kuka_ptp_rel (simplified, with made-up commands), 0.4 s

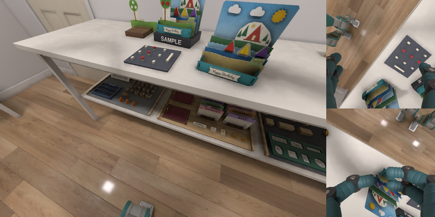R joints 102 72 -70 107 107 -96 -59, 436 -216 275, 0 0 -100, -48 88 0, 17, tips 0 -18 129, 12 16 131, -12 16 131. L joints 100 72 -68 108 106 -95 -92, 437 220 270, 1 -1 -100, 88 48 0, 126, tips 0 76 145, 12 -73 147, -12 -74 146. Torso joints 473. Base. Head 18 50. Camera 181 23 220, 61 20 -77, 31 -95 0

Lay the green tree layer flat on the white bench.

R: PTP_REL {A1 0.00, A2 -0.08, A3 -0.02, A4 -0.11, A5 -0.02, A6 -0.01, A7 -0.04}
L: PTP_REL {A1 -0.02, A2 -0.03, A3 -0.02, A4 -0.10, A5 -0.02, A6 0.00, A7 -0.08}
SET_base({forward 27.6, left 38.7, turn_left -2.13})
